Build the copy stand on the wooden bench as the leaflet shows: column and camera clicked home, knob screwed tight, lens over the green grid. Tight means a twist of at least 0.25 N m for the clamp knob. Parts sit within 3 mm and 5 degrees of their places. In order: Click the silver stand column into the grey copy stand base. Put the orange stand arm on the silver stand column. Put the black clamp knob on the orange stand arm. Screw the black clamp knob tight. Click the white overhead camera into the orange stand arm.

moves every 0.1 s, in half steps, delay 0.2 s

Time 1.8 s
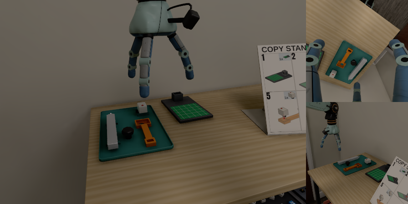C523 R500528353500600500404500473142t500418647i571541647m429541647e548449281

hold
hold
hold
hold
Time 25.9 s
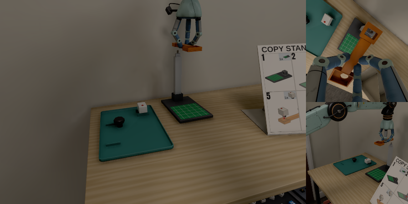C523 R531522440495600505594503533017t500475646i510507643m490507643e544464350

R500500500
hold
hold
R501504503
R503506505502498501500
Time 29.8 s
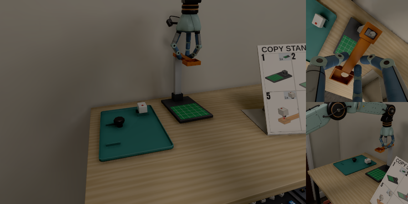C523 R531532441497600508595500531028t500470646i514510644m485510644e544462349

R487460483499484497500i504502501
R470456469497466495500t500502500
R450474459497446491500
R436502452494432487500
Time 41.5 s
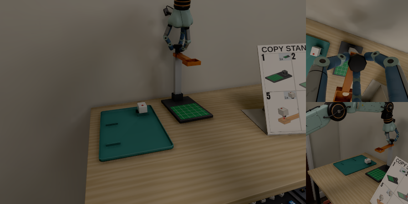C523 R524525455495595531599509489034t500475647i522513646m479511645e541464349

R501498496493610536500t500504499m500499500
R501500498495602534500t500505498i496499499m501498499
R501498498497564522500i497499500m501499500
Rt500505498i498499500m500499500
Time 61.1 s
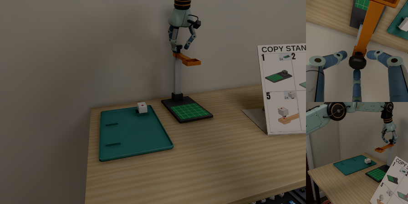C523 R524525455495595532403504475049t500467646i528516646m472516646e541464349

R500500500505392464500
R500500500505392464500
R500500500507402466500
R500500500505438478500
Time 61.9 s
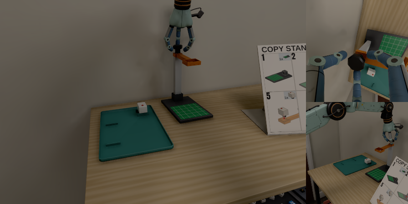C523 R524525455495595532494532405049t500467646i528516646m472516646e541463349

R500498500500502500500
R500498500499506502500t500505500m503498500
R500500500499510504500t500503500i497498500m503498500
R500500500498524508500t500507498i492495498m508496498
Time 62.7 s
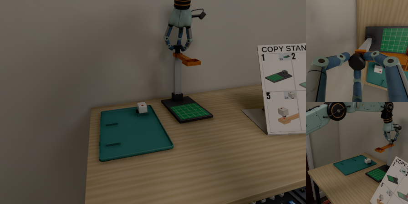C523 R524525455495595532467529410035t500474646i522512645m478514646e541463349

R501498498495600534500t500510497i487495495m512489494
R500498500495600534500t500509497m512488493
R500496500495600536500t500508497i488496496
R500498500495598534500i488497496m511487493
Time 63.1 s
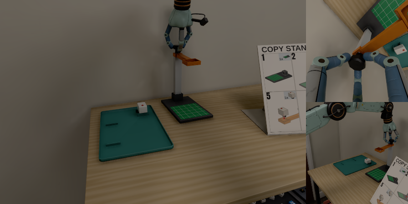C523 R524525455496595532406507467034t500476645i522511645m478515646e541463349

R500498500495600534500t500506498
R500498500495600536500t500507498i485497494m512486492
R500498500495600536500t500506499i486497495m511486493
R500498500497602537500t500508498i483496493m513485491
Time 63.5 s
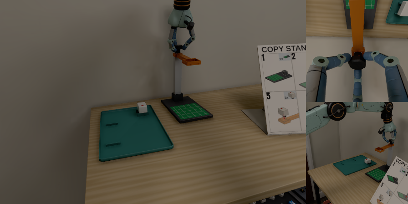C523 R524525455496595531410483540035t500476644i523512646m478515647e541464349

R499500502497602537500t500509497i481495491m516484490
R501500503495600536500t500510496m516485490
R502498501495600536500i483496492m515487491
R503498499495600534500t500510496m514488492
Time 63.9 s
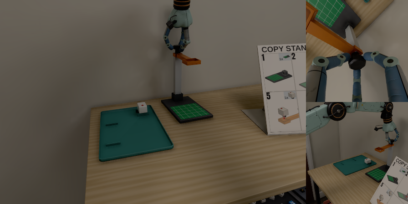C523 R524525455496595532460470586034t500475645i522512646m478513646e541464349

R503498499495602534500t500511496i482495492
R501498498495600534500t500512495i479494490m514487492
R501498498497600537500t500514495i477494489m514487493
R501498498497600537500i476494488
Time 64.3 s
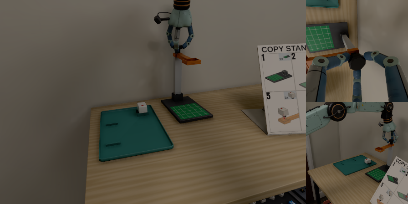C523 R524525455496595531538472588034t500475645i523512646m480513644e541464350

R500498500495600536500t500516493i475494487
R500498500495600536500t500516493m511487496
R500500500497600537500t500516493i477494488m510488497
R497504501497600537500i480493490m509489497
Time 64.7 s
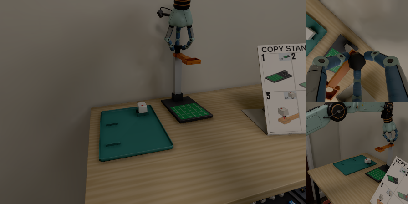C523 R525525455496595531596495527034t500473647i522513646m481512642e541464350

R497504501497600537500
R499504502495598534500
R499506502495600534500
R499506504497600537500i482492492
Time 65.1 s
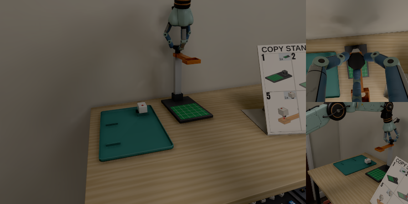C523 R525524455496595532591517461034t500473647i521513645m480511642e541463349

R499508502495594534500t500517493m513490495
R497510501498556520500t500516493i484490492m517489493
R497510503
R497510503499502502500t500515493i487491494m518491492
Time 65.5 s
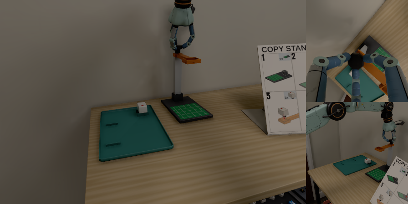C523 R525524455495595532538531413032t500475646i518512643m476510645e541463349

hold
Rt500513494i488492495m516492493
R499502502500500500500
Ri488491495
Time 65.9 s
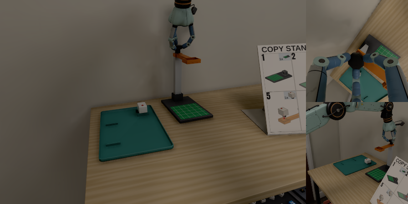C523 R525524455495595532535532412032t500476645i518512643m477510645e541463349

Rt500511496
Ri487491494m517492492
R499502502500500500500
hold
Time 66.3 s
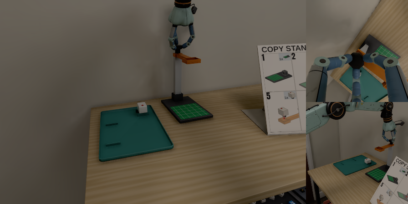C523 R525523455495595532534532412029t500480643i519512644m477511645e541462349

R499502502
hold
R500500500500500500500
hold
hold
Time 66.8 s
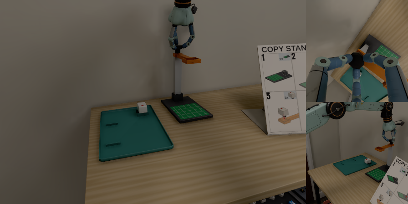C523 R525523455495594532533532411029t500480644i519513644m478511645e541462348

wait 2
R499508504499494497500t500504498i492495496m509495496
R499512504499486496500t500501500i499499500m501500500
R499514504499466489500t500498500i502501500m498501500
R499514504500444481500t500495501i504501500m497502500
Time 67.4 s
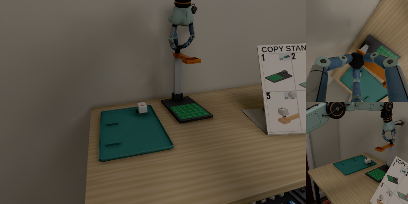C523 R525523455495594533536532412029t500480643i519513644m477511645e541462349

R499514502502422473500t500491501i506502500m496503500
R497512501505402466500t500487503i508502501m496504500
R497512501503394463500t500485505i505502502m496504501
R496512501503394463500t500485505i503501502m499502501
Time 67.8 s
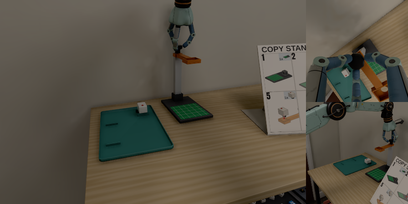C523 R525524455495594532570527433035t500479642i522514644m474513646e541463349

R500502500505392464500t500494502
R501498498505392464500t500501500i501500500
R501500498505392464500t500504499i501500500
R500502500507394466500
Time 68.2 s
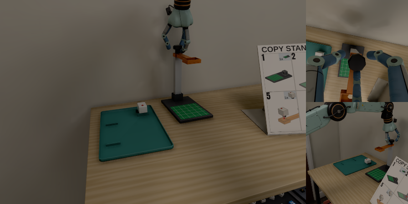C523 R524525455495595531600503507052t500463647i528516646m471516647e541464350

R500500500507396466500
R500500500505394464500
R500500500505394464500
R500502500505392464500
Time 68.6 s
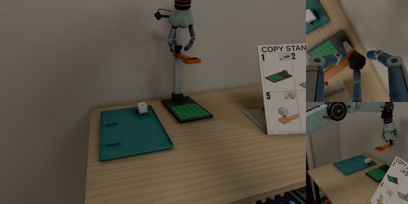C523 R524525455495595531561478576050t500467646i528516646m471516647e541464349

R500500500507394466500
R500500500506402468500
R500500500504440480500
R500500500501478492500
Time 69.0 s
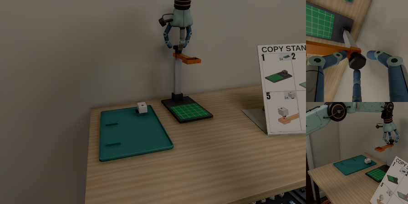C523 R524525455495595531479468593050t500467646i528516646m471516647e541464350

hold
hold
Rt500504500i496498500m504498500
R500502500499504502500
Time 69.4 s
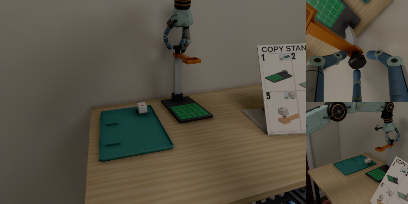C523 R524525455495595531452470583050t500467646i528516646m471516647e541464350

R500502500499506502500t500504500i496498500m504498500
R500500500501510503500t500504500i497498500m504498500
R500500500499524508500t500506498i492495497m508495497
R501500498498540514500t500515494i481489491m520489491
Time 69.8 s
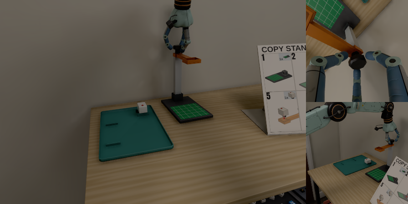C523 R524525455495595531454470584042t500470646i525515646m475515647e541465350

R500500500495564522500t500522490i471484483m529483483
R501498498495584528500t500515494i477489489m521486489
R501498498495592530500t500513495i479491490m517487491
R499498497494596532500t500512495i479493490m514488492
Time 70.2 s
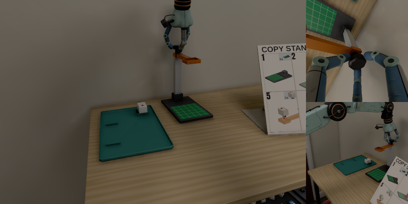C523 R524525455495595531486468594034t500476645i523511646m480514645e541464350

R498498499495594534500t500511496i479495491m511488494
R498498499495596534500t500511496m509488496
R498496499495596534500i478496490m508488496
R498496499495596534500t500512495i479496491m507489497
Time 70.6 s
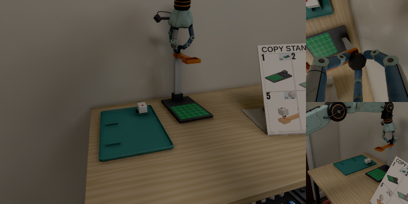C523 R525526455496595531557477579034t500475645i525510647m482514643e541464350

R498496499495594534500t500512495i480497491m506489498
R497498501496592532500m505490499
R499500502498568525500t500508497i486497495m501493501
R499502502499544516500t500509496i486495494m503493500
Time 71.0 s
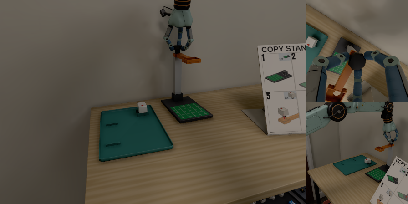C523 R524525455496595530599501511035t500473646i523513646m481512643e541465350

R499502502500534513500t500511495i485494493m506492498
R500500500500530513500t500512495i485492493m511492496
R500500500498530512500i488492494m512494495
R500500500498536512500i488491494m513494495
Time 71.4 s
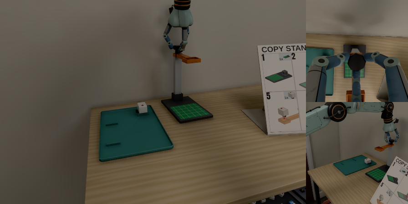C523 R524525455495595531597512478035t500474646i521514645m477511646e541465350

R500500500498558520500
R500498500495582528500t500513494
R500498500494594532500i486493495m512492495
R500498500497590530500
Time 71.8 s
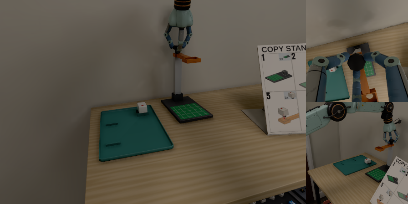C523 R524525455495595531578523442034t500473646i522511644m479511645e541465350

R500498500498554520500t500515493i485493495m514490493
R500500500499520508500t500516493i486493495m515489492
hold
Rm516488492
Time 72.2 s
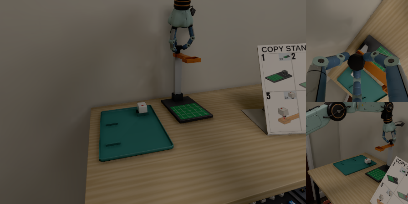C523 R524525455496595531535531411035t500473646i521511643m478513646e541464350

Rt500512495i489495497m512491494
R500500500499496502500t500504498i496498499m504497498
R500500500500488500500t500499500i501500500m499501500
R499500502502470494500t500497500i503502500m497502500
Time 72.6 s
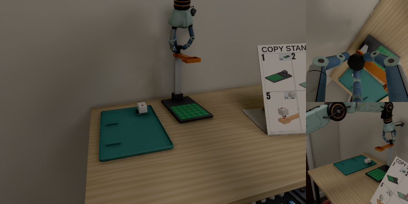C523 R524525455496595531535531411035t500473646i521511643m478513646e541464349

R499500502504448487500t500496500i503502501m497503500
R500500500504422480500t500497500
R502500501506404475500m498501500
R502500501509398473500i501500500
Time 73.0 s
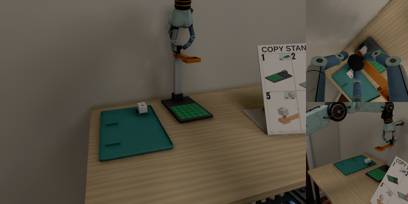C523 R524525455494595531556529422041t500470646i523513644m475514647e541464350

R500500500509398473500m498501500
R500500500510398474500i502502501m498501500
R502500501510396474500i502502502
R502498501513396473500
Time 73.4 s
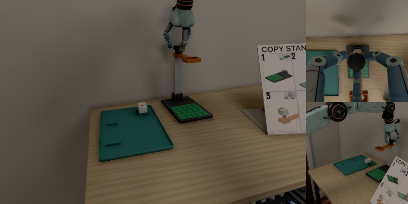C523 R524525455490595530598515485045t500468646i525513644m473515647e543465350

R500502500514396471500t500499500i502501501
R500500500514396469500i501501501
R500500500514398469500i501501500
R500498500516396469500i501501500
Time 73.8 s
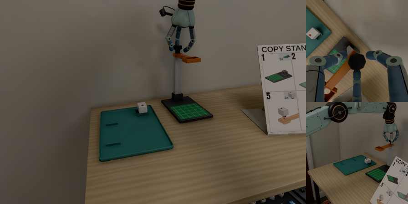C523 R524525455487595529574490567048t500467647i527515646m472516647e544466351

R500500500516398469500
R500500500514398469500
R500500500515396467500
R500500500516398469500
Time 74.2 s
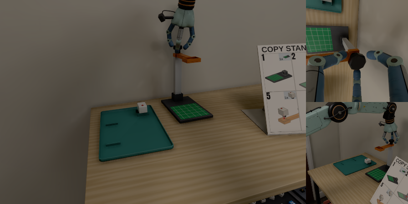C523 R524525455486595529511472595049t500467647i528516646m472516647e544465350

R500500500516398469500
R501500498515396467500
R500500500514406471500
R498500499508442482500
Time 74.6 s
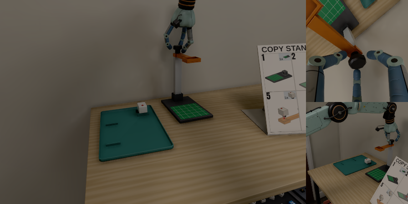C523 R524525455486595529434469569049t500467647i528516646m472516647e544465350

R500500500502480492500
R500500500
hold
Rt500505500i496498500m505497500
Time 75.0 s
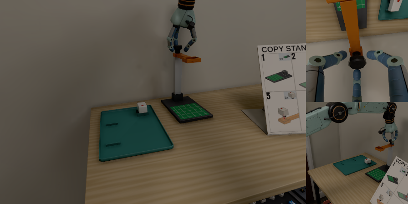C523 R524525455486595529407478530049t500467647i528516646m472516647e544466351

hold
R500500500499502502500t500505500
R500500500499506502500t500504500i496498500m503498500
R500500500499510504500t500505498i493496498m509495497
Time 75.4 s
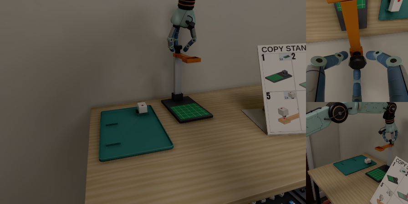C523 R524525455486595529407478530042t500471646i525515646m475514647e544466351

R500500500498522508500t500513495i483490492m519489491
R500500500494540513500t500511495i485492493m517490492
R501498498490564518500t500509496i487494494m514491493
R501498498488580524500t500508497m513491494
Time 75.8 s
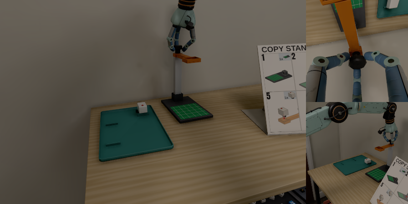C523 R524525455486595529411475539036t500475646i523512646m478514647e544466351

R501498498487588527500t500509497i484494493m514489493
R501498498486590529500t500512495i479494490m516486491
R501498498486592529500t500514494i476493488m517484489
R501496498487588527500i474494488m516482490
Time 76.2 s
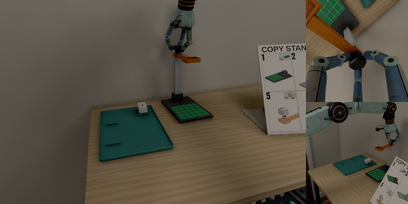C523 R524526455487595529451468581034t500476645i524510646m480515645e544466351

R499496497489566522500i472496487m514481491
R499498497505466491500i471498487m512480492
Ri470499486m510479493
R501498498
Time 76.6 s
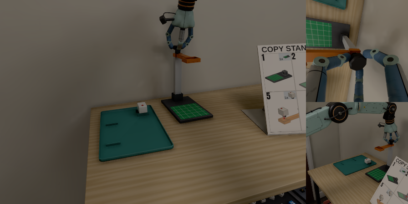C523 R525526455487595529513473595033t500477645i526507646m484516643e544466351

Ri476494487m517484491
hold
R503498497498512506500
R505494497494532511500m517485492
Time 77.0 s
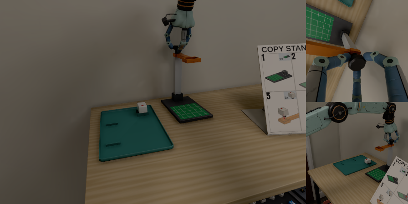C523 R524526456487595529487469594033t500477645i522512646m479512644e544466351

R505494497493548517500
R505492497492554518500t501512495i475497488m514482493
R501498498500500500500i473500488m510481493
Rt501513494i471501487m507479493
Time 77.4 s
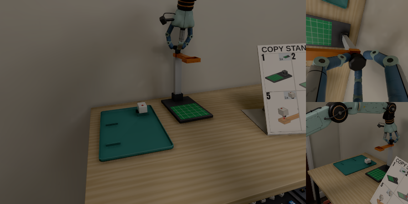C523 R525526455488595529509472595033t500477645i525509646m482515644e544465350

hold
hold
hold
hold
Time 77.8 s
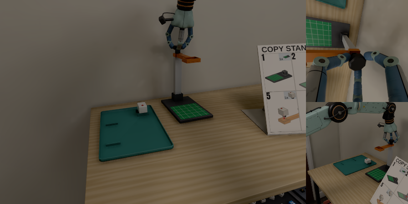C523 R524526456489595530508471595033t500476645i523512646m481514644e543466350

Rt501520490i466491480m519476486
R503500497499504502500t501522488i465489477m521475484
R501500496499512502500t501522488i464489477m522475484
R501498496499518502500t501522488
R501498496499522502500t501522489m521474484
R501498496497522503500t501522489
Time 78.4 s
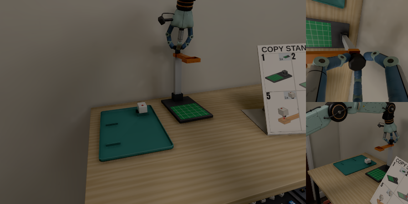C523 R524526456490595530513471595032t500477645i523512646m481514644e543465350

R501498498497518503500t501522489i463491477m520473485
R501498498499514502500t501522489m519473485
R501498496499512502500
R501498496499512502500
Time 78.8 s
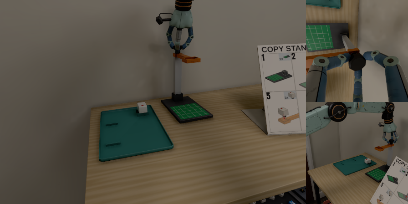C523 R525526456494595531524472593032t500476645i523511646m482514644e542465350

R500500500500500500500
Rt501522488i462492476m518472484
Rt501522488
Rt501522488
